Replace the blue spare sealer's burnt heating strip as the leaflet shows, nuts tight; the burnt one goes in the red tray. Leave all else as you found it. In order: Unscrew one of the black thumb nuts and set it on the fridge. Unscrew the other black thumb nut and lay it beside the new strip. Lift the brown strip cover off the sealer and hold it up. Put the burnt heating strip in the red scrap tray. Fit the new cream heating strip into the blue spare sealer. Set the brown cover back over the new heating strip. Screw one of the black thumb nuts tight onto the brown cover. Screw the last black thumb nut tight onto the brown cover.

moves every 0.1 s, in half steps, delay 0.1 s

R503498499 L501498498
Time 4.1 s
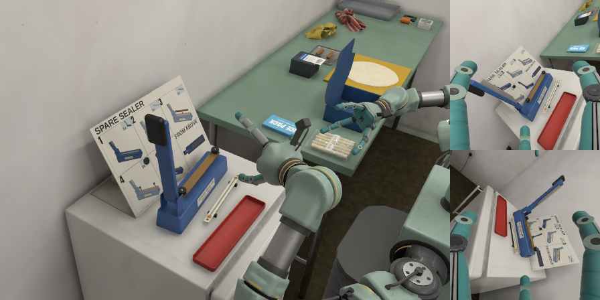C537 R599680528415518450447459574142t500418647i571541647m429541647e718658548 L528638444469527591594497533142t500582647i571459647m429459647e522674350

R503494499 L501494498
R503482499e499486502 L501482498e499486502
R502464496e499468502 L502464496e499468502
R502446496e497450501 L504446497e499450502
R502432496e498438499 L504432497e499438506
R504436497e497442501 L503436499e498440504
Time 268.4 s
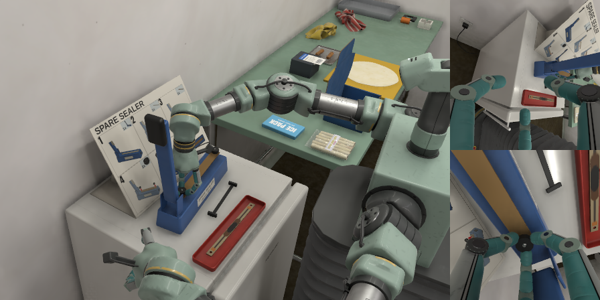C537 R482716491496600495495495400021t500481646i515509645m484509646e550646518 L472685401476564573474423559063t500540646i534480647m466480647e544652317

R503500495496638491500i486495493m513491492
R503500495497604494500
hold
hold
Ri487494493
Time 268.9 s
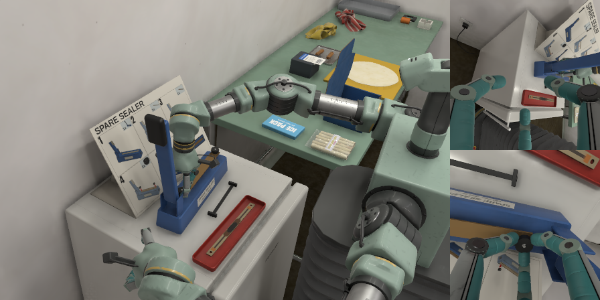C537 R482716491497600495431495428021t500481646i514510645m483508646e549646517 L472685401476564573474423559063t500540646i534480647m466480647e544652317

hold
hold
R504498497495502502500t500509496i490496496m510493495
R504494497489502503500t500503499i497499499m504498499
R504490500480502507500t500499500i501501500m499500500
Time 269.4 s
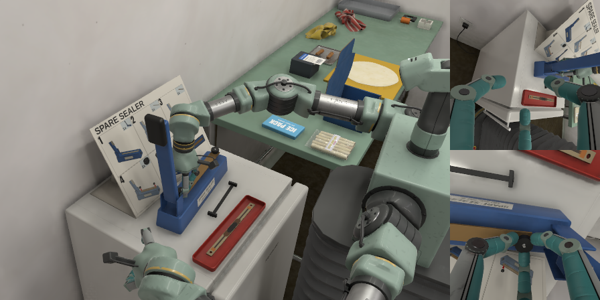C537 R482716491497600495429494430021t500481646i515509646m483508646e549646517 L472685401476564573474423559063t500540646i534480647m466480647e544652317

R506486501474494513500t500498500i502501500m498501500
R506486501480460516500t500498500i503502500m497502500
R506488501491420520500t500498500i503502500
R504492500501386523500t500499499
R504496500509368525500
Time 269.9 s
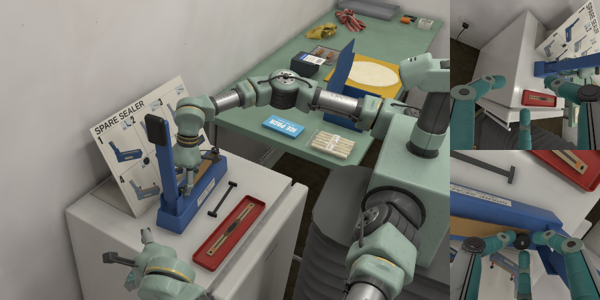C537 R482714491492598482448481417029t500476647i518511646m480510647e552647526 L472685401476564573474423559063t500540646i534480647m466480647e544652317

R504498500511362526500
R504498502511360526500
R504498502511360526500
R504496502512360527500
R504496500512360527500
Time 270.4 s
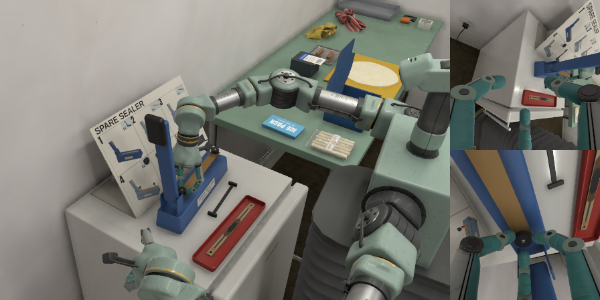C537 R482714491492598481545487412030t500476646i519512646m479511647e553647527 L472685401476564573474423559063t500540646i534480647m466480647e544652317

R504498500514366524500i501500500m499501499
R503504499522400510500i502501501m499501500
R502510496529440498500t500499501m499502500
R502508496527474492500i502501501
hold
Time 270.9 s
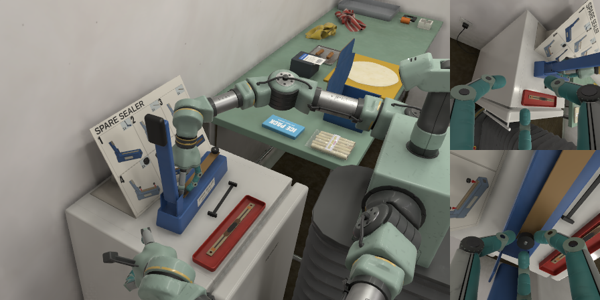C537 R481715492495599491589500454031t500475647i521512647m480509646e550645520 L472685401476564573474423559063t500540646i534480647m466480647e544652317

Ri501500500m498505501
hold
Rm496506502
Rm495507502
Rt500505500i496498500m501503502
R510506494m504501501
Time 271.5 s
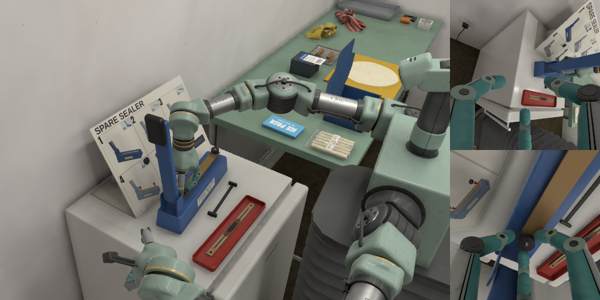C537 R481715492497600493589500455031t500476647i521512647m480509646e550645518 L472685401476564573474423559063t500540646i534480647m466480647e544652317

R510508494t500506500i496497500m505500500
Rt500506500i499500500m505499500
Rt500506500m500503500
R508506498t500503498i494498498m505500498
R508506498501506498500t500508496i488493495m511497495
R509506496499542497500t500512493i482490491m517493491
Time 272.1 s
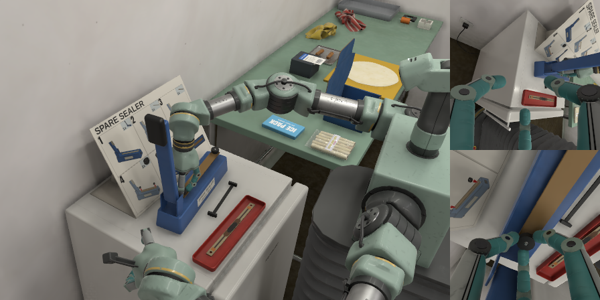C537 R481715491497600494589500455023t500481648i519511647m484507646e550645518 L472685401476564573474423559063t500540646i534480647m466480647e544652317

R508506498498584495500t500513494m518493491
R508504498498620492500i482492491
R510504499496638491500t500513494m515494492
R510504499496644491500i481494491m515493492
R510504499496646491500
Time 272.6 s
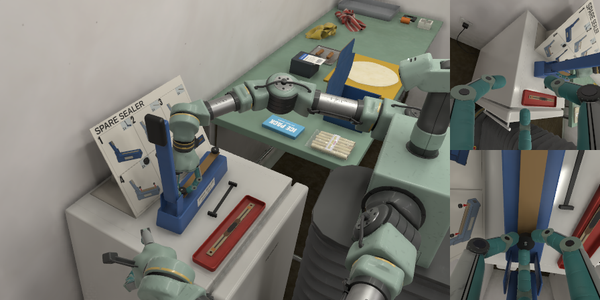C537 R481715491497600494557497418021t500482646i519508646m486506646e550646518 L472685401476564573474423559063t500540646i534480647m466480647e544652317

R511504497496646491500
R511504497494640490500i480495491m513491492
R509504496496606491500i481497492m513487491
R507502495497566494500i482501493m512484491
Ri481502493m511482491
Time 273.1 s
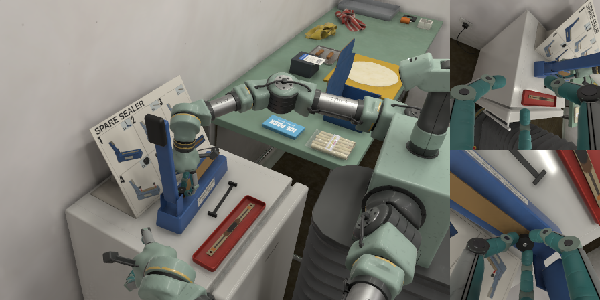C537 R481716492496600495467494406021t500481647i519505646m487511646e550646519 L472685401476564573474423559063t500540646i534480647m466480647e544652317

hold
Ri481503493m510481491
hold
R509502496t500510495i487497495m510488493
R509498496491502500500t500504499i496500499m503495498
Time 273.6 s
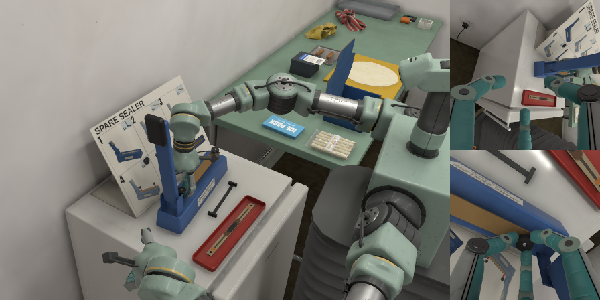C537 R481716491496600495460494409021t500481647i517507646m487510646e550646518 L472685401476564573474423559063t500540646i534480647m466480647e544652317

R510494499484502505500t500499500i501499500m500501500
R510492499478502506500t500499500i502501500m499502500
R511486501477502508500t500498500i503502500m498502500
R511468506483502506500t500497500i504502500m497502500
R513448514488500505500t500492499i507506500m489505499
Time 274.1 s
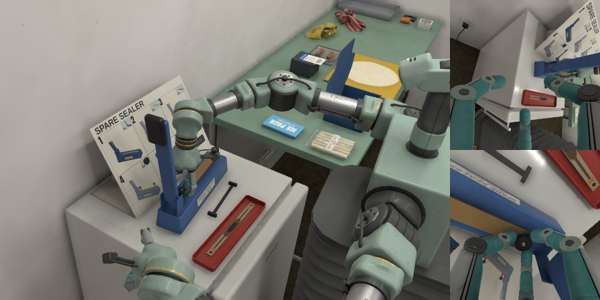C537 R482715491494599487460485409026t500477647i520507646m484512647e552646524 L472685401476564573474423559063t500540646i534480647m466480647e544652317

R520426529492494510500i505506500m490504499
R531416547493486517500t500495500i504506501m492502500
R543422563494476524500t500499500
R550434571493470530500
R554448573495466534500i500501500m500499500
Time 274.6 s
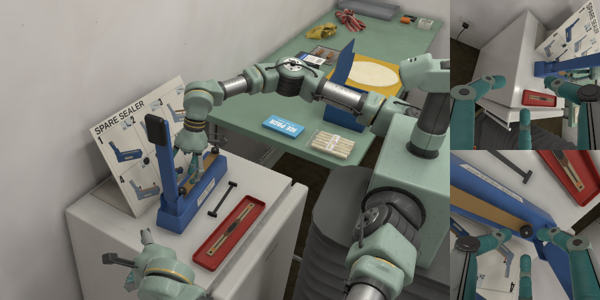C537 R485703496487597480467476409044t500469647i526514647m474516646e558640537 L472685401476564573474423559063t500540646i534480647m466480647e544652317

R553456570496466537500
R549458568499466538500
R546460566503468540500
R543458567506470542500
R540458565511472542500
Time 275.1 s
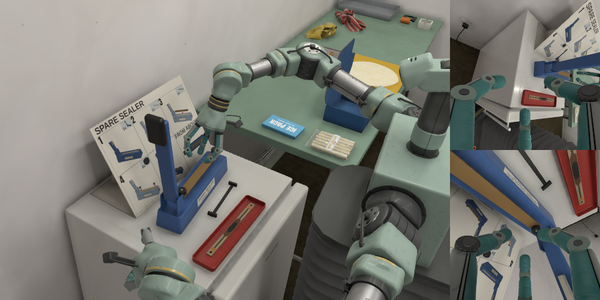C537 R495693511467591473497471404044t500470647i526515647m474515646e578638562 L472685401476564573474423559063t500540646i534480647m466480647e544652317

R537458566513474543500
R534458562515474543500
R533460561517476544500
R531460560519478545500
R531460560520480543500
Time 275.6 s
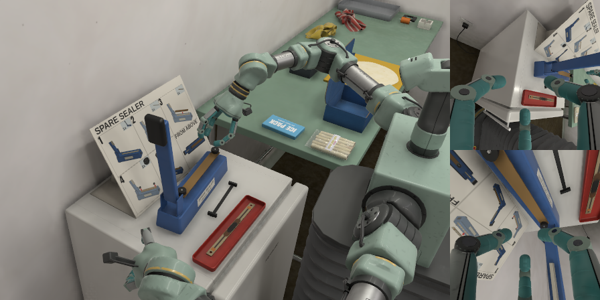C537 R500686522449582474519481404044t500470647i526515647m474515646e592639572 L472685401476564573474423559063t500540646i534480647m466480647e544652317

R528462557521480541500
R523472542515486531500
R513482526
R508492511
hold
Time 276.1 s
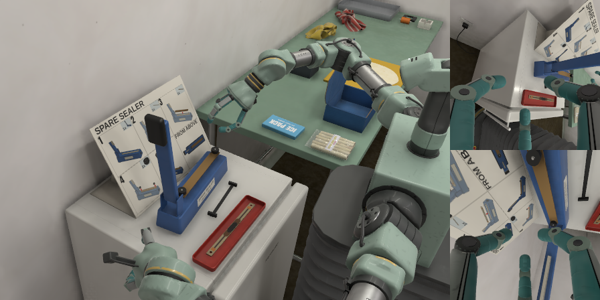C537 R504680532433570476533499405044t500470647i526515647m474515646e606641579 L472685401476564573474423559063t500540646i534480647m466480647e544652317

hold
hold
hold
hold
hold
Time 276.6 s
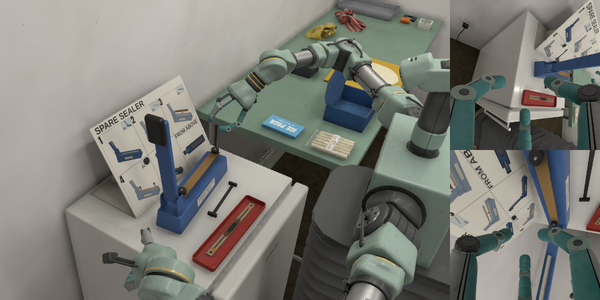C537 R504680532433570476533499406044t500470647i526515647m474515646e606641579 L472685401476564573474423559063t500540646i534480647m466480647e544652317

hold
hold
hold
hold
hold
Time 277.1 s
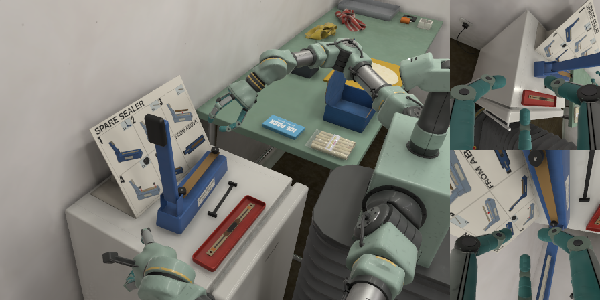C537 R504680532433570476533499405044t500470647i526515647m474515646e606641579 L472685401476564573474423559063t500540646i534480647m466480647e544652317

done
